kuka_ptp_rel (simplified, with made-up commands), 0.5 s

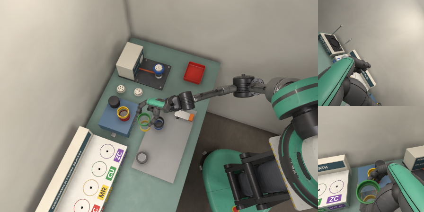R joints 13 36 -3 113 13 -71 88, 564 -329 228, 55 36 -75, 54 -84 -1, 51, tips 15 12 124, 24 78 125, 6 79 125, -10 42 56, -22 42 51. L joints 11 28 5 137 56 -55 87, 461 121 453, 28 -96 -2, -95 -28 13, 96, tips 15 12 123, 21 -106 124, 4 -106 125, -13 -107 122, -28 -104 102. Torso joints 311. Camera 568 38 1199, -7 -39 -92, -98 19 0

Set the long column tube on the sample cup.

R: PTP_REL {A1 14.90, A2 -0.18, A3 -2.89, A4 -18.13, A5 0.55, A6 1.83, A7 -3.02}
R: GRIP(36.7)
